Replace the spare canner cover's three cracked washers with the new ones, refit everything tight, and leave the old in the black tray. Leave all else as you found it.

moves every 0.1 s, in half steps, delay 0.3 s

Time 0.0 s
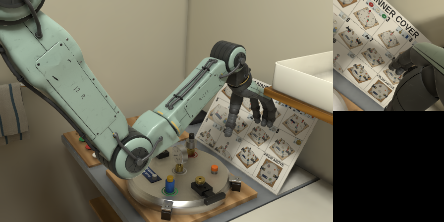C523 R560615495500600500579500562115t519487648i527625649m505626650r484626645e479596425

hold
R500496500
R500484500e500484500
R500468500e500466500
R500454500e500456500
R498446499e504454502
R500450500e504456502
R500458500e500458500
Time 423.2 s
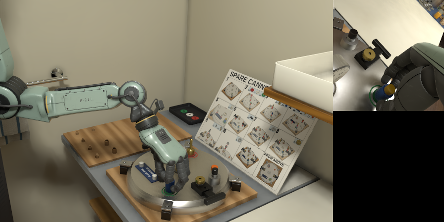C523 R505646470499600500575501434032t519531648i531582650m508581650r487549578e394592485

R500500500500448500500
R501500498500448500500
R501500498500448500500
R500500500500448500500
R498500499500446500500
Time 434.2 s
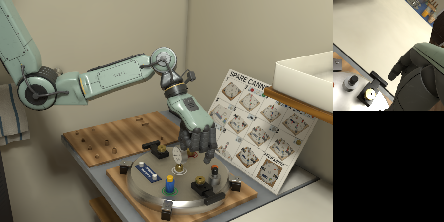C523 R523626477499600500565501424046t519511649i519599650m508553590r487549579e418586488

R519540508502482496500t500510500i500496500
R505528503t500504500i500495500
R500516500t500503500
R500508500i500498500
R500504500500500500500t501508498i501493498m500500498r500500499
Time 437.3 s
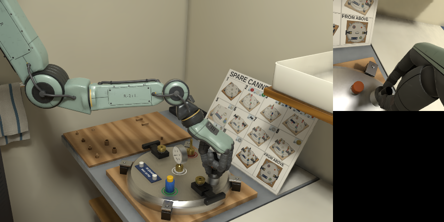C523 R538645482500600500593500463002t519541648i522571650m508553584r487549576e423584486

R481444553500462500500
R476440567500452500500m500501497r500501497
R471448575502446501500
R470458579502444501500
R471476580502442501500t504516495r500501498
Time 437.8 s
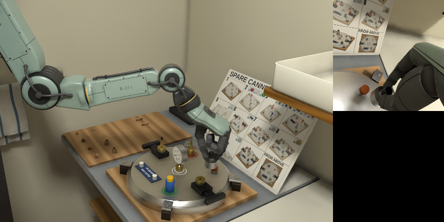C523 R536633490500600500598500481002t519541648i522571650m508553578r487550571e419585487

R472492578502444501500
R475508568502450501500
R479516557502460501500
R485514537502472501500
R490508524502482501500
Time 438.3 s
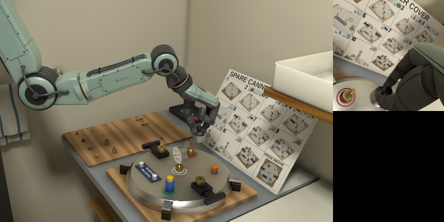C523 R528625511500600499594500533003t519540648i522571650m508554576r487551567e417586488

R496504512
hold
hold
hold
R500502500
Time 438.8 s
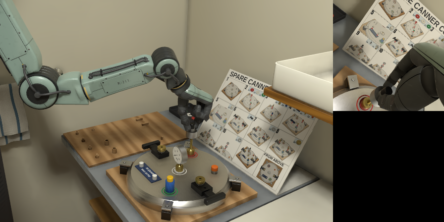C523 R524628521500600500584500555003t519540648i522571650m508554576r487551567e417586489

R500506500
R502514501
R499520502
R499522502
R500524500
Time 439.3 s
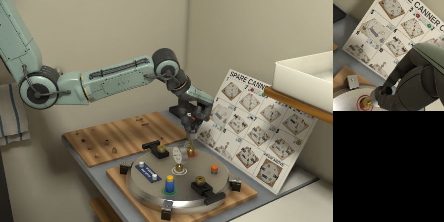C523 R524628521500600500584500554003t519540648i522571650m508554576r487551567e417586489

R500524500
R500520500
R498514499
R498508499
hold
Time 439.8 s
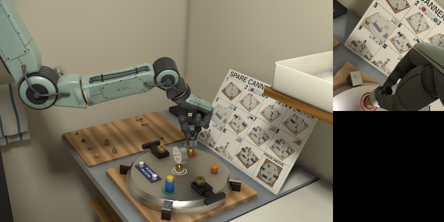C523 R524636521500600500584500554003t519540648i522571650m508554576r487551567e417586489

R500500500
hold
hold
Rt503513496i501488496
Rt501504499i500496499
Rt500499500i501500500
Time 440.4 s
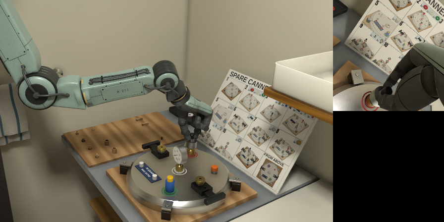C523 R524637521500600500584500554003t519540648i522571650m508554576r487551567e416586489

R500500500500502500500i500501500
R500496500
R500490500t500499500i499501500
R500476500t501497500i500503500
R498462499t500493500i499507500m500499503r500499504
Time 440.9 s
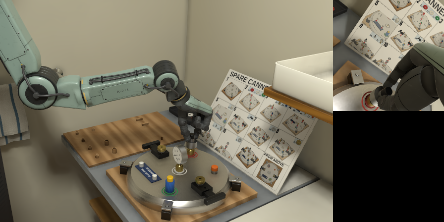C523 R524637521500600500584500554005t519539649i522572651m508554576r487551567e416586489

R492452489t500491500i499509500m500498505r500498506
R484444478500502500500t500490500i499510500m500499509r500499506
R474440464500504500500t500490500i499510500r500499507
R465442447499506502500t500493500i499508500m500501505r500499506
R454450433499506502500m500500503r500499505
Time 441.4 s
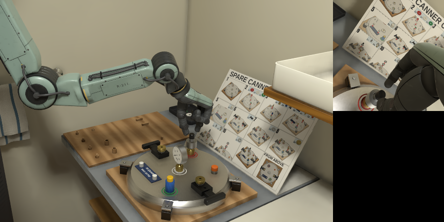C523 R524629520500600500584500554015t519532649i520580651m508553579r487550571e416586489

R448462423499508502500i500501499m500500503
R444476418499508502500
R445488416499508502500m500500502
R445496416499508502500
R444500418499508502500
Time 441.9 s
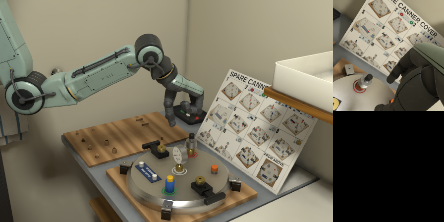C523 R513615505501600500587499549030t519522649i519591650m508553588r487548579e409589485

R444502418499508502500
R445502416499508502500
R445502416499508502500
R445502419499508502500
R452502429499506502500
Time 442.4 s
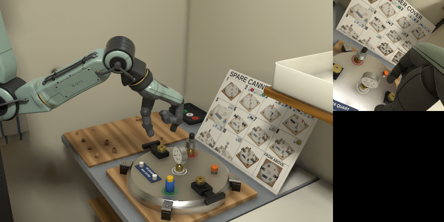C523 R498613482501600500591499542030t519522649i520590650m508552590r487548579e396592482

R460502443499506502500
R472502458
R483500473499502502500
R491500486
hold
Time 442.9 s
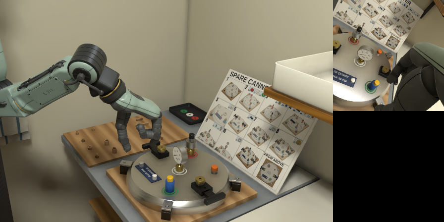C523 R485613462501600501593499536030t519522649i520590650m508552590r487548579e388592481

hold
hold
hold
hold
hold
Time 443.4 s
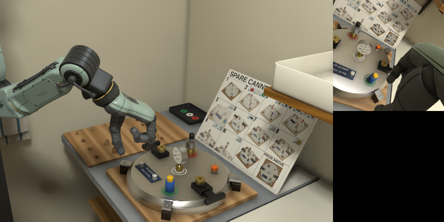C523 R482613459500600500594500535030t519522649i520590650m508552590r487548579e388592481

hold
hold
hold
hold
hold
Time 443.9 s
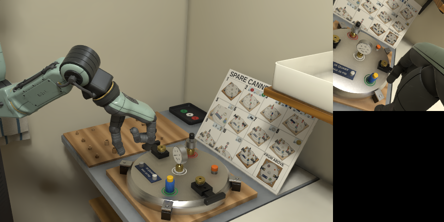C523 R482613459500600500594500535030t519522649i520590650m508552590r487548579e388592481

done
